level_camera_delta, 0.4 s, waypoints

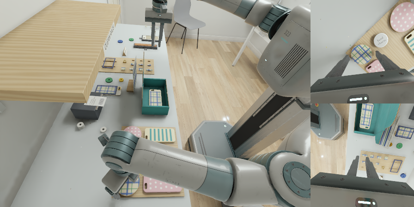R 36 388 778, 0 100 1, -100 0 -4, 26. L -50 577 135, -1 100 0, 55 0 84, 105. Base. Camera 1410, 6 75 66, 100 -8 0

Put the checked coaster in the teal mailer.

R500500500500500500500 L499512499500500500500 B500500500
